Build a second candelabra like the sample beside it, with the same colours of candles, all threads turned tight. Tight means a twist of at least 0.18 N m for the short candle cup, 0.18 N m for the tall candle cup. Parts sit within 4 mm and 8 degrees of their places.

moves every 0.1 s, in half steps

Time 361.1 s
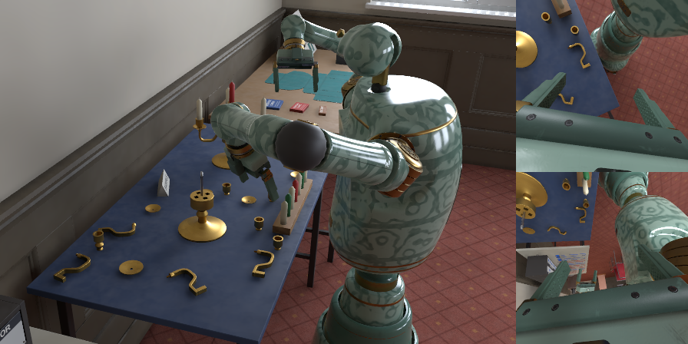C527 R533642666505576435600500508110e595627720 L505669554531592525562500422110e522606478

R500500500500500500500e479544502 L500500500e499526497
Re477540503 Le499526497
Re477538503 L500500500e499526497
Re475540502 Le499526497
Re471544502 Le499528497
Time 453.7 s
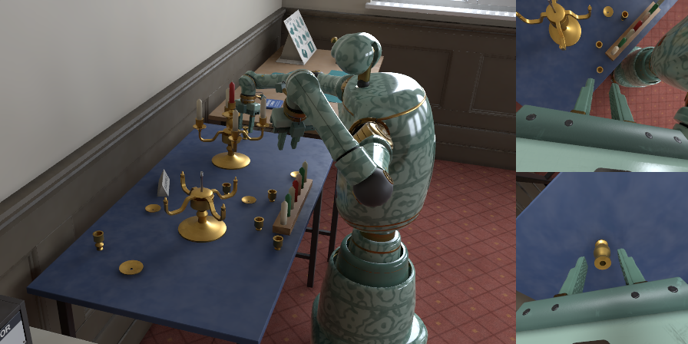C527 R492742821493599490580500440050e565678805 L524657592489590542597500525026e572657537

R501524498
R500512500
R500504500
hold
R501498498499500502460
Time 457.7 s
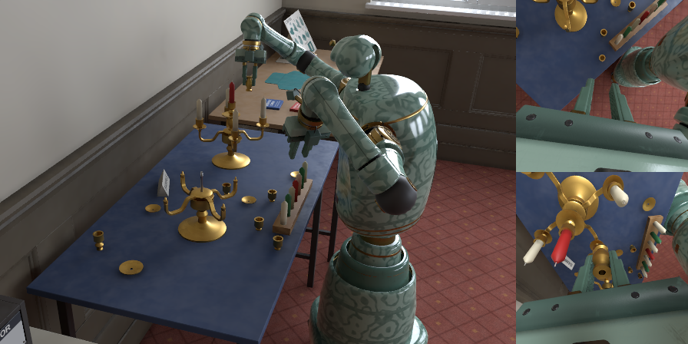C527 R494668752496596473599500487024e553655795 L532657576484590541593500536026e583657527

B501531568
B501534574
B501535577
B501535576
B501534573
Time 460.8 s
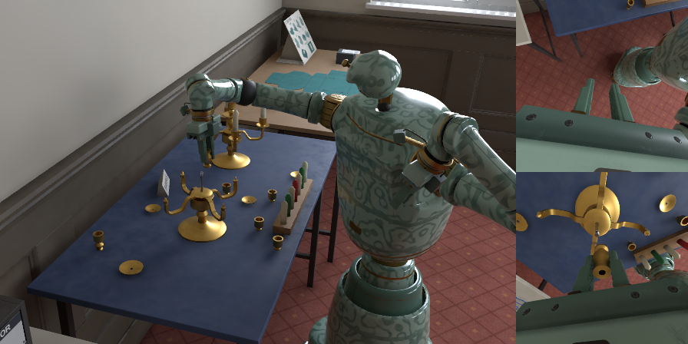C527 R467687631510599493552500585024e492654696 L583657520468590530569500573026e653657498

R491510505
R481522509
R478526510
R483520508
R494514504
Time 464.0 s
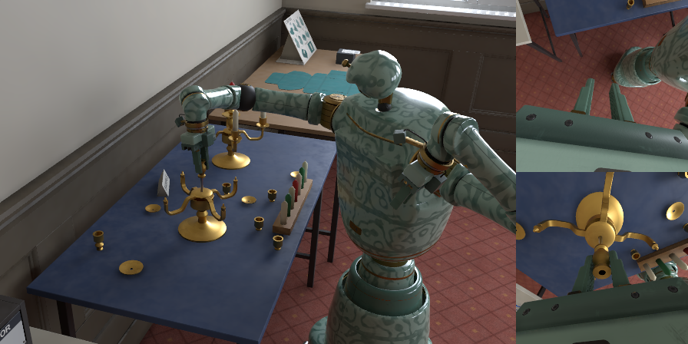C527 R462697633511599493552501585024e492660697 L583657520468590530569500573026e653657498

R501500498
R503502499
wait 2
R502498501
hold
R502500501
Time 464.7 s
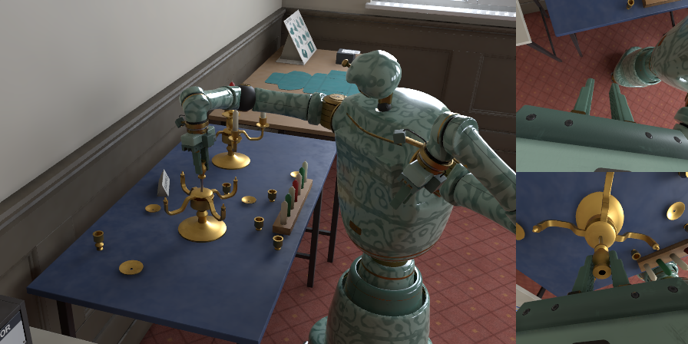C527 R463698632510599493553500585024e492660697 L583657520468590530569500573026e653657498

R502514501
R502528501
R502534501
R501534498
R501534498
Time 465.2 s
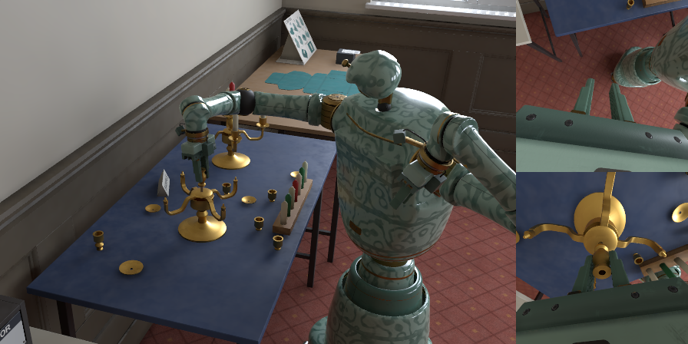C527 R462706633510599493553500585024e492664697 L583657520468590530569500573026e653657498

R503532499
R503524499
R503516499
hold
hold
hold
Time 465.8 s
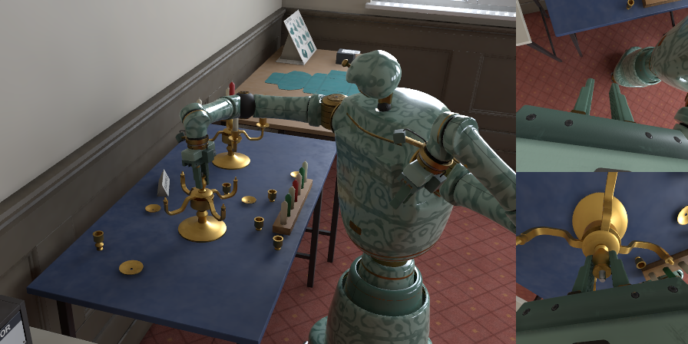C527 R462710633510599493553501585024e492667698 L583657520468590530569500573026e653657498

R503502499500500500518
hold
hold
R500498500
hold
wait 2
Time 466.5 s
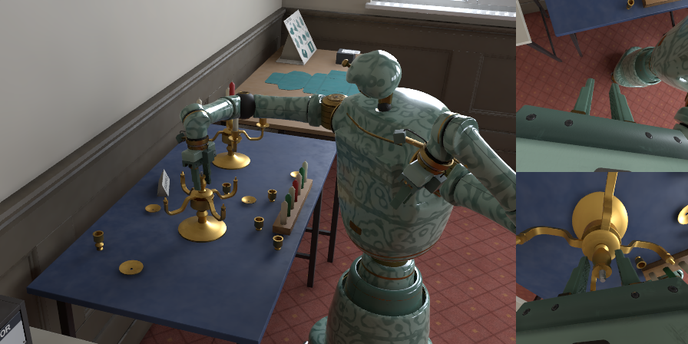C527 R463711632510599493553500585042e492667698 L583657520468590530569500573026e653657498

R500466500
R499434502500500500540
R493420506500500500540
R481430513502502501540
R443472525503510503540
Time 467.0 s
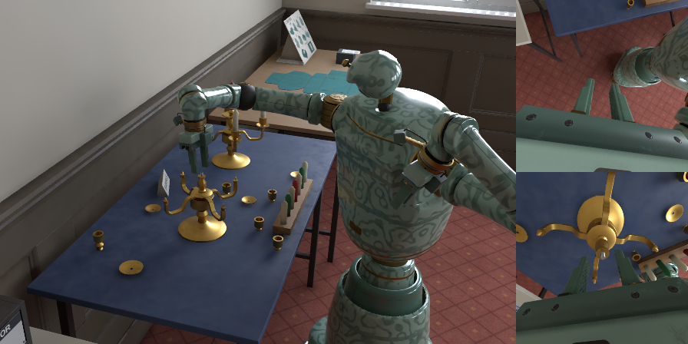C527 R460696634509599493554500584042e492659697 L583657520468590530569500573026e653657498

R410516530505518504540
R407540517505518504540
R427536498504514506531
R459520493502508505500
R486508496501504503500
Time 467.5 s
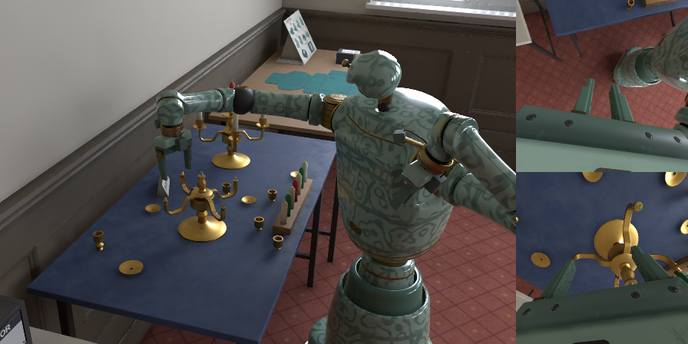C527 R442702636506600495563500577090e490659688 L583657520468590530569500573026e653657498

hold
hold
hold
hold
B501500501
B504501504
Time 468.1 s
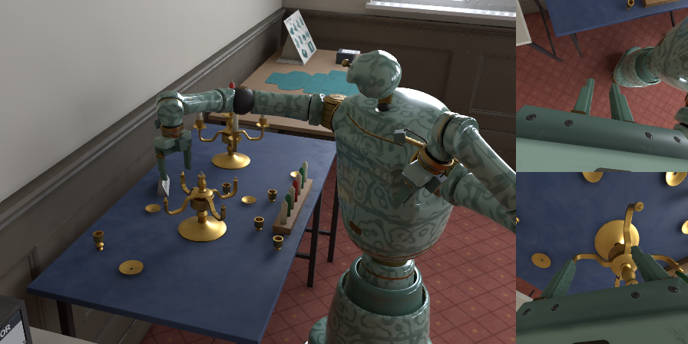C527 R442703636506600495563500577090e490659688 L583657520468590530569500573026e653657498

B508503509
B513505515
B517507519
B520508522
B521508524
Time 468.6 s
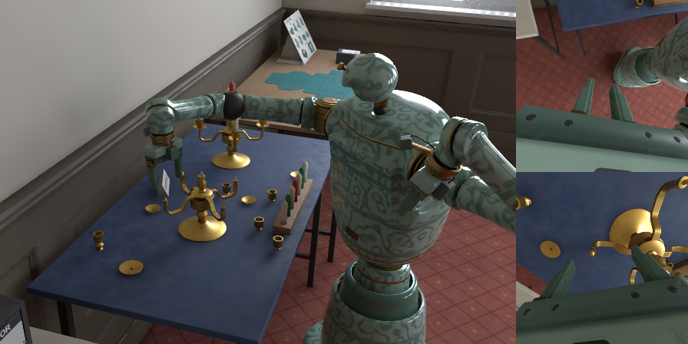C527 R436703618506600496558500581090e483659675 L584657511466590528564500577026e655657495

B523509527
B524509528
B524509527
B522509525
B520508523
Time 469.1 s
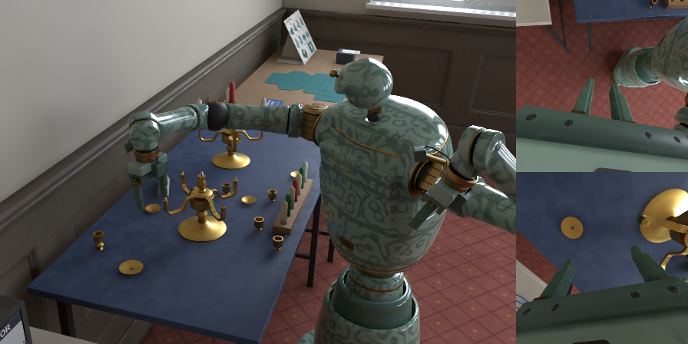C527 R430703591506600497550500586090e471659652 L588657499464590525556500583026e660657489

B518507520
B514505516
B510504512
B506502507
hold
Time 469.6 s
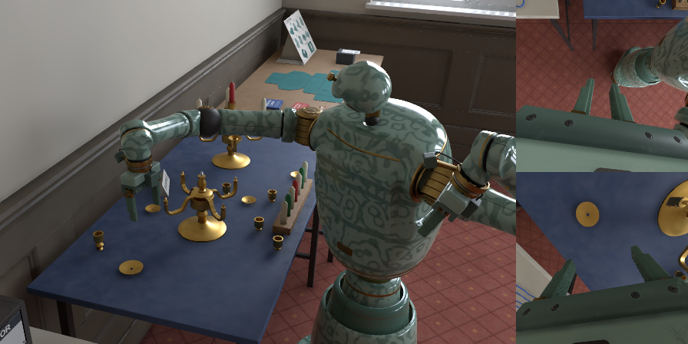C527 R429703578506600497546500589090e466659638 L590657493463590523552500585026e663657486

hold
hold
hold
hold
R488522483501504503500
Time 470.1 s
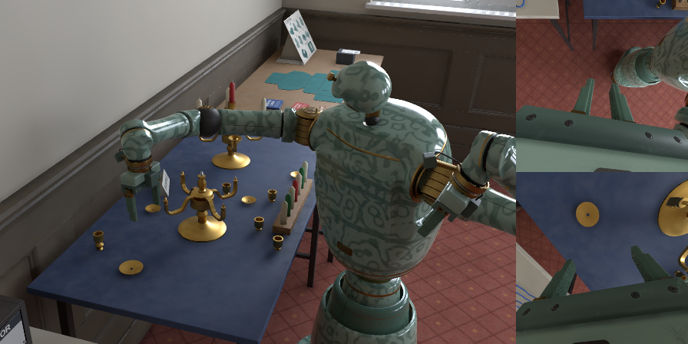C527 R428703578506600497547500588090e466659639 L590657493463590523553500585026e663657486

R473548468502510505500
R463584470504514506500
R459606484504514506500
R462620501502512505500
R469618510502510505500
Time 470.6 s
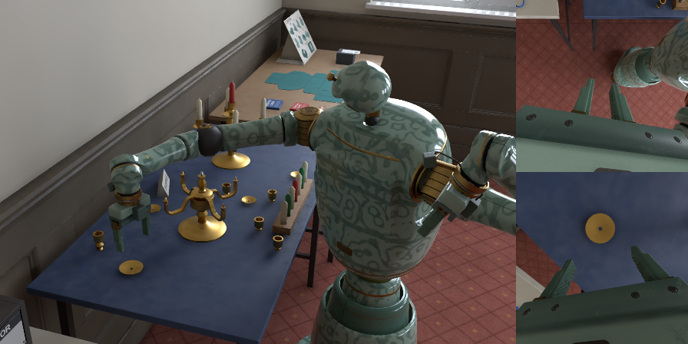C527 R419728574502600499556499583090e468669627 L590657493463590523553500585026e663657486

R478600514502506505500
R485572513500504504500
R491540509
hold
hold
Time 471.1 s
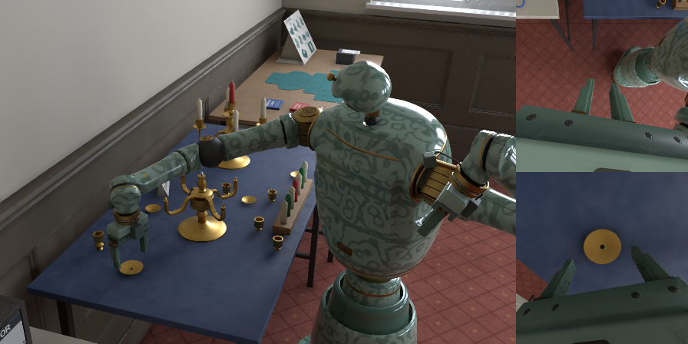C527 R416741576500600500558500581090e469677624 L590657493463590523553500585026e663657486

hold
R498526504
R498552505
R500552504
R502534501
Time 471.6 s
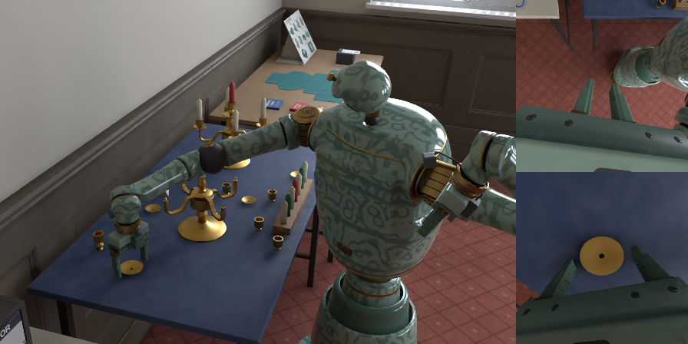C527 R416749576500600500558500581090e471681622 L590657493463590523553500585026e663657486

R500516500
hold
hold
R502502501500502500460
R502502501500502500460
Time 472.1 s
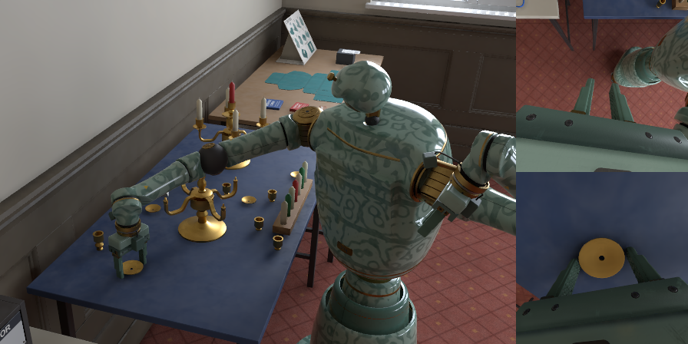C527 R416750576500600499559501581065e471682621 L590657493463590523553500585026e663657486

R500502500500500500460
R500502500500500500490
R500502500500500500490
R500502500500500500490
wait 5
R500474500
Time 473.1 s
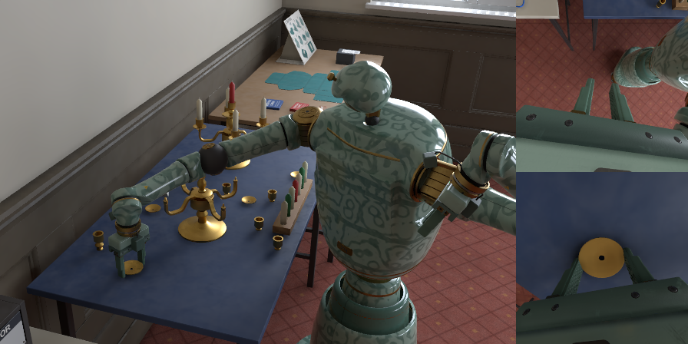C527 R416750576500600500559500581065e471682621 L590657493463590523553500585026e663657486

R501442503
R516410514499502497500
R537394525
R557394543499504497500
R572404559499506497500
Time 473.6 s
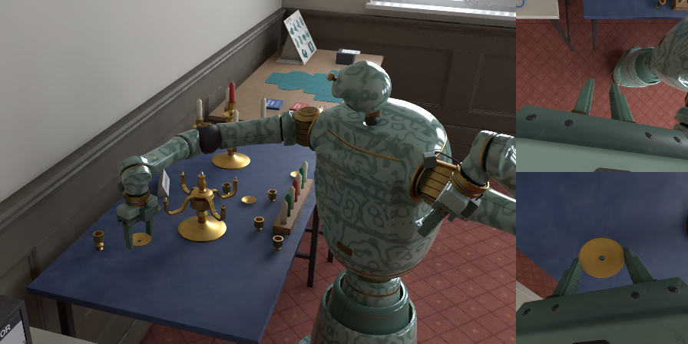C527 R424727582500600499561501580065e466673639 L590657493463590523553500585026e663657486

R583414570500508496500
R589420575500506496500
R590428578502506496500
R590432582501506498500
R589436584501506498500
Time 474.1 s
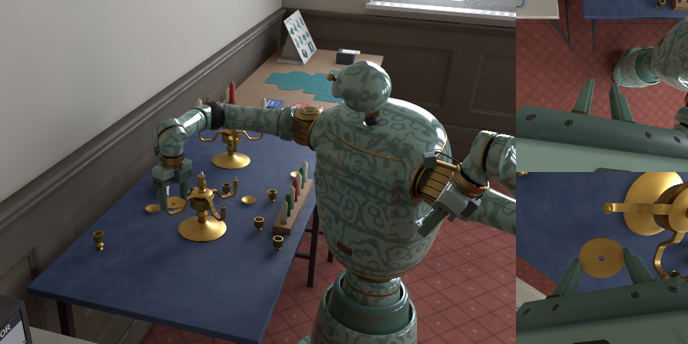C527 R447708602500600498565501576065e469665668 L590657493463590523553500585026e663657486

R590438587501506498500
R588440588503508499500
R581442587503508499500
R567450574503506499500
R549462557503504499500
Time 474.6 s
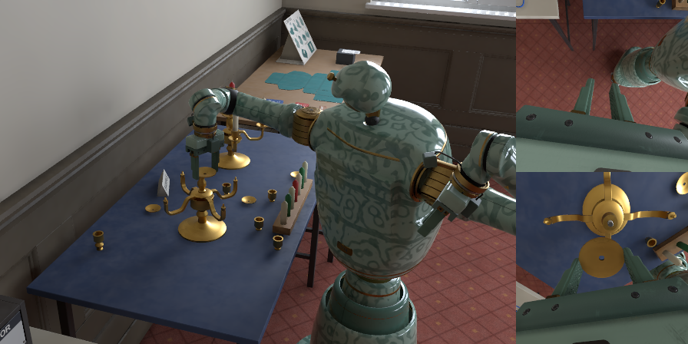C527 R467694622500600499569501572065e479660689 L590657493463590523553500585026e663657486

R527480532
R510492511501502498500
hold
hold
R489508515
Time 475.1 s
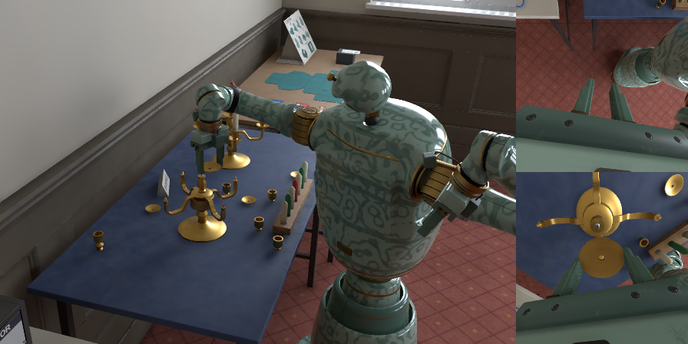C527 R469692625500600500570500571065e481660692 L590657493463590523553500585026e663657486

R476516529
R469520534
R470520533502500501500
R479516521
R491512511
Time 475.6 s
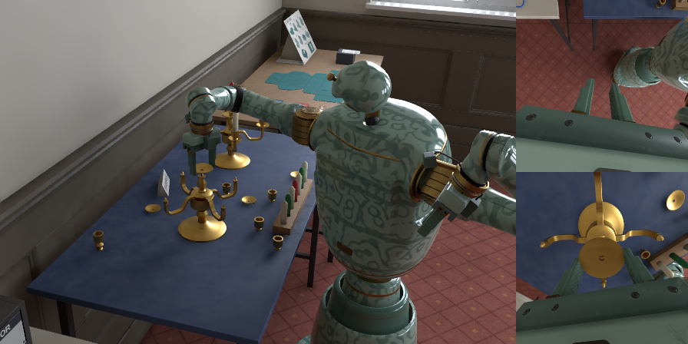C527 R463697632500600500570500571065e486661697 L590657493463590523553500585026e663657486

R497512503
R499510502
R500506500
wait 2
R502498501
hold
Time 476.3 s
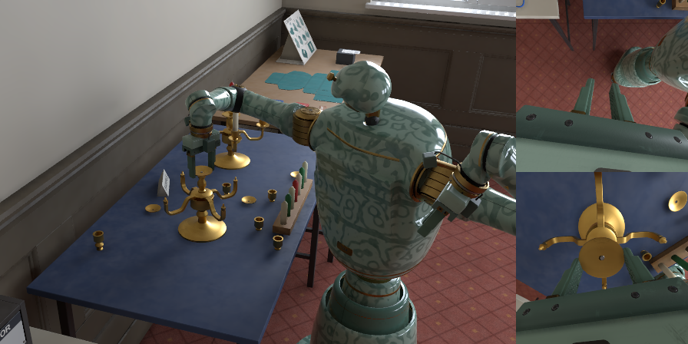C527 R462699632500600500570500571065e486661698 L590657493463590523553500585026e663657486

R502502501
R500508500
R500510500
R500508500
R502504501
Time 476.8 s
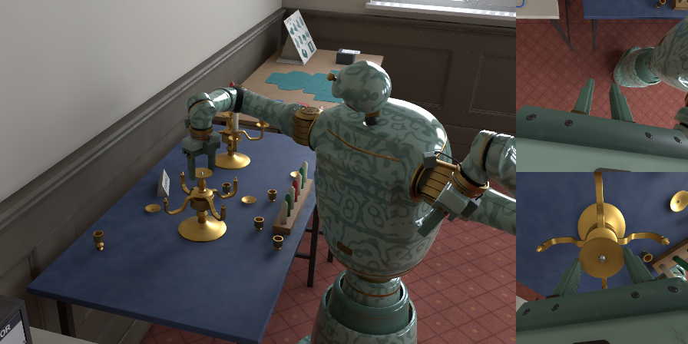C527 R462701632500600500570500571065e486662698 L590657493463590523553500585026e663657486

hold
hold
hold
R500500500500500500518
hold
hold
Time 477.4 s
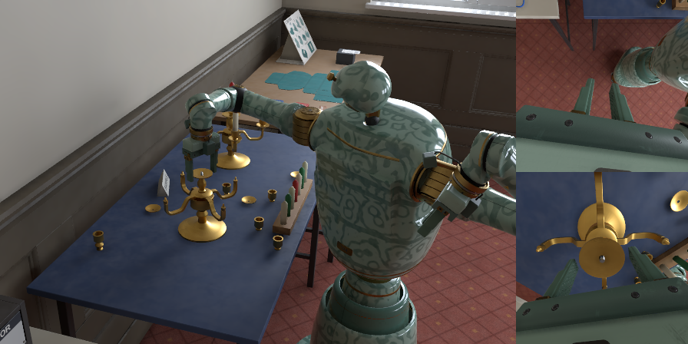C527 R462702632500600500570500571083e486662698 L590657493463590523553500585026e663657486

hold
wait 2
R500472500
R497448501498498499472
R480440495495492496500
R458450492493484492500
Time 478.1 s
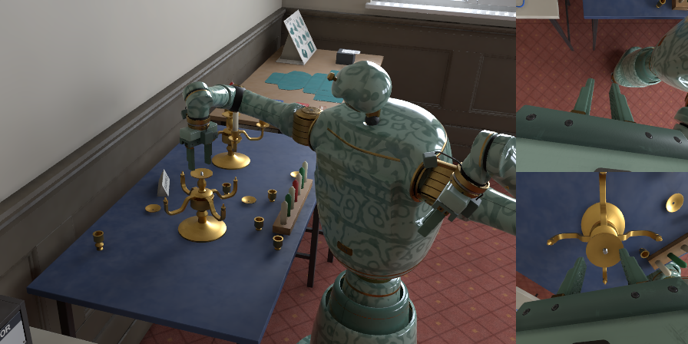C527 R460692632502600498567500574055e485661697 L591657493463590523553500585026e663657486

R427468496490476489500
R405486501490472489500
R397504509493472490500
R404518514496474494500
R421522515499480497500
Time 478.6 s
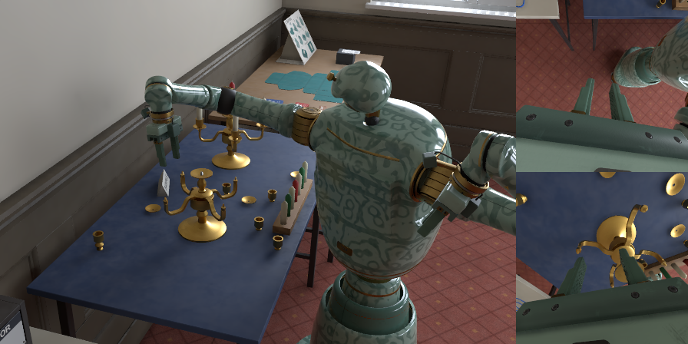C527 R436691633513599493548500588055e478659687 L590657493463590523552500585026e663657486

R443520514500486500500
R468512508501492503500
R489506504
R499500502
hold
hold
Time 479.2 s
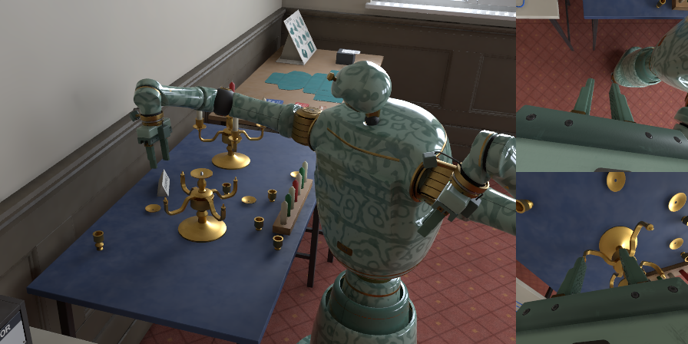C527 R430694635512599494544500590055e476659683 L590657493463590523553500585026e663657486

B502501500
B506503500
B511505500
B515507500
B518509500
